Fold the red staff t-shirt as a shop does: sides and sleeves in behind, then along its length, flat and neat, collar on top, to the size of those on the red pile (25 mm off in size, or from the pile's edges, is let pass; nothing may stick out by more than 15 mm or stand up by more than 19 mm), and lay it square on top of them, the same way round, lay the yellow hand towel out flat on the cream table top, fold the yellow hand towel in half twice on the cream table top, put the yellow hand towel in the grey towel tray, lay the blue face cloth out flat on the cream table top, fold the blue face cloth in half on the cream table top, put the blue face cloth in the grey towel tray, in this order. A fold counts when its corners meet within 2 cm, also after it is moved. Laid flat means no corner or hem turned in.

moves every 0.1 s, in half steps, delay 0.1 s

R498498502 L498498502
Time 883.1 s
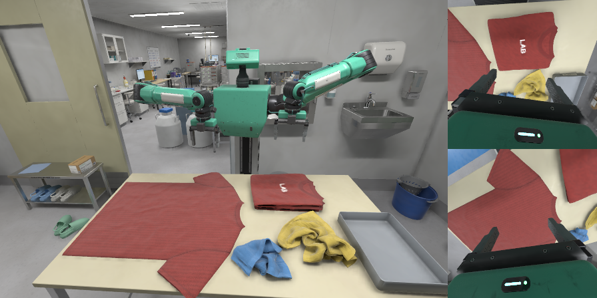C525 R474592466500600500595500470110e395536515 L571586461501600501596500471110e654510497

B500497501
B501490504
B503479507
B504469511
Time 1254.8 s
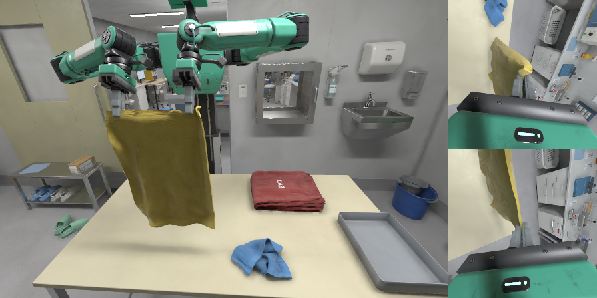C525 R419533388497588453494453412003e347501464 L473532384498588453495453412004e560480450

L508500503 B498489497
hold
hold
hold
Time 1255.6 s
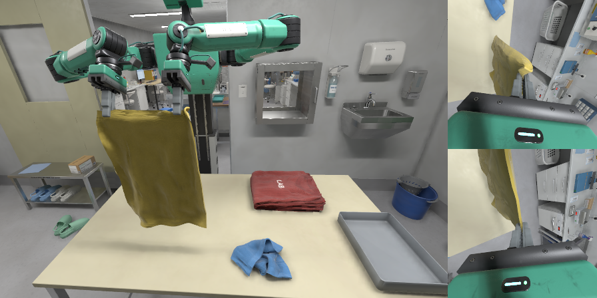C525 R412533389496588453494453412003e340501467 L466533386497588453494453412004e553480450

hold
hold
L502498504500500500500
L500498504
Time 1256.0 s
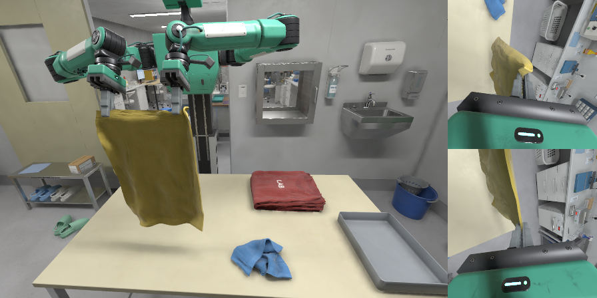C525 R412533389496588453494453412003e340501467 L466533386497588453494453412004e553480450

hold
hold
hold
hold
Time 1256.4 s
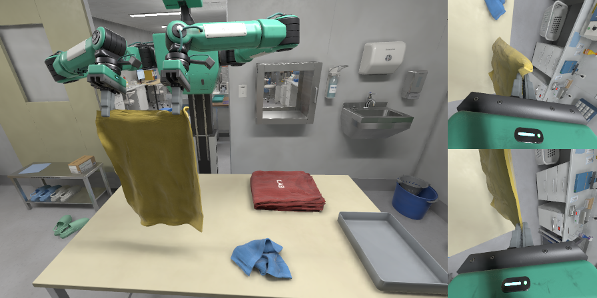C525 R412533389496588453494453412003e340501467 L466533386496588453494453412004e553480450

hold
hold
hold
hold
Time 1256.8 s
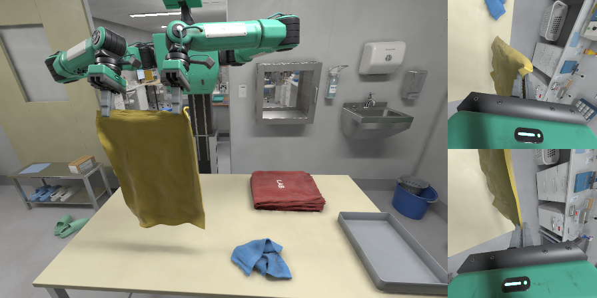C525 R412533389496588453494453412003e340501467 L466533386496588453494453412004e553480450

hold
hold
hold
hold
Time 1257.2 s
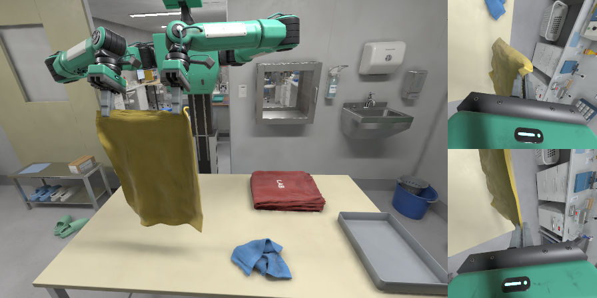C525 R412533389496588453494453412003e340501467 L466533386497588453494453412004e553480450

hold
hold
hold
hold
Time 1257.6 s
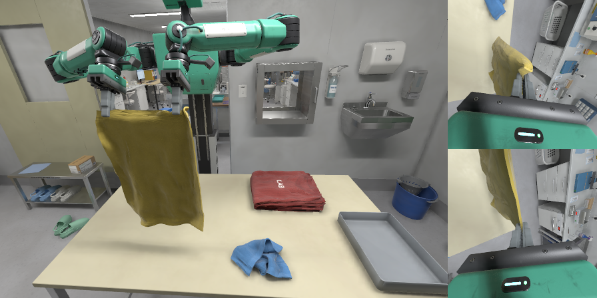C525 R412533389496588453494453412003e340501467 L466533386496588453494453412004e553480450

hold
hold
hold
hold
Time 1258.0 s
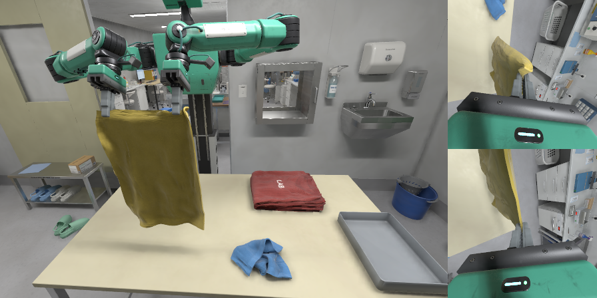C525 R412533389496588453494453412003e340501467 L466533386496588453494453412004e553480450

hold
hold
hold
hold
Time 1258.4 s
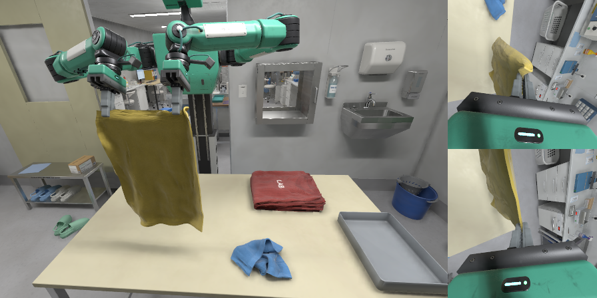C525 R412533389496588453494453412003e340501467 L466533386496588453494453412004e553480450

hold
R500500504 L500500502
R500510504e504514498 L500510502e496514498
R500524502e504530498 L500524504e496530498
R500538502e504542498 L502538504e496544498
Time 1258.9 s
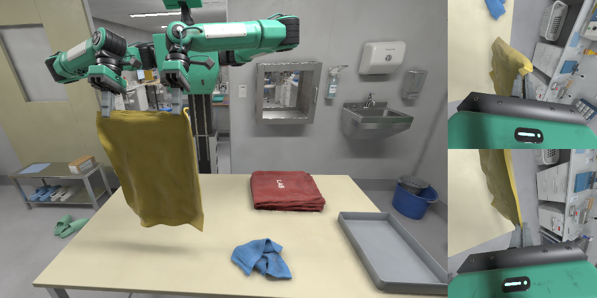C525 R412535389496588453494453412003e340505467 L466535386497588453494453412004e553483450

R500548502e502548500 L502548502e496550498
R500552502e502552500 L500552502e496554496
R498542502e502544500 L500542502e496546496
R498530504e502534498 L500530504e496534498
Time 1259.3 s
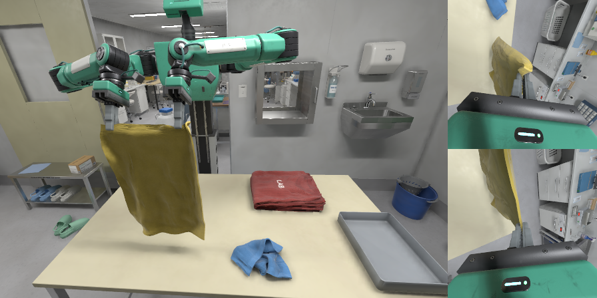C525 R412546389496588453494453412003e340514467 L466545385497588453494453412004e553493450

R500534506e504538498 L500534506e496538498
R500534504e504538498 L500534504e496540498
R500526502e504534498 L502524502e496534498
Re504520498 L502510502e494522498
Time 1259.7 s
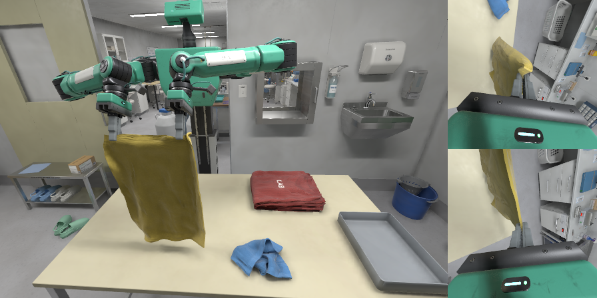C525 R412552389496588453494453412003e340520467 L466552386497588453494453412004e553499450

Le496510498
hold
L500498504
hold
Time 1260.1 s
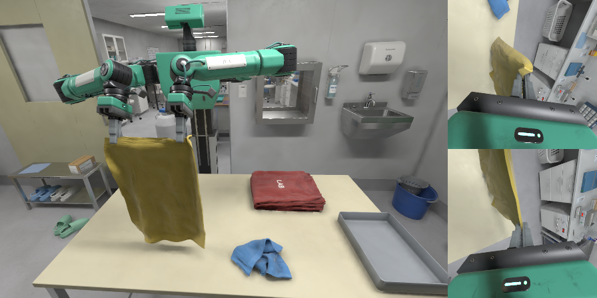C525 R412554389496588453494453412003e340522467 L466554386496588453494453412004e553501450

hold
hold
hold
hold
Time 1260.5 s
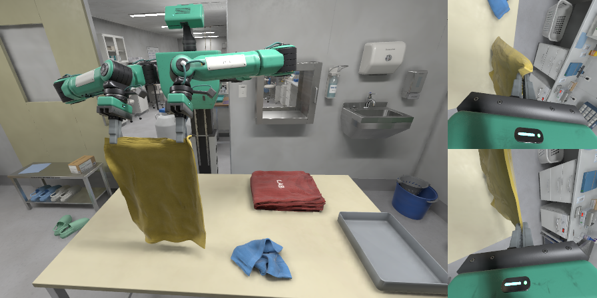C525 R412554389496588453494453412003e340522467 L466554386497588453494453412004e553502450

hold
hold
hold
hold
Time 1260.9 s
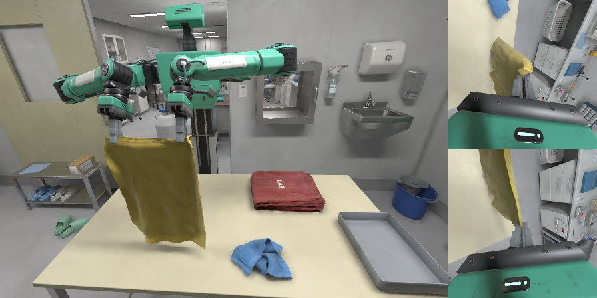C525 R412554389496588453494453412003e340522467 L466554386497588453494453412004e553502450

hold
hold
hold
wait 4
R500498500 L500498500
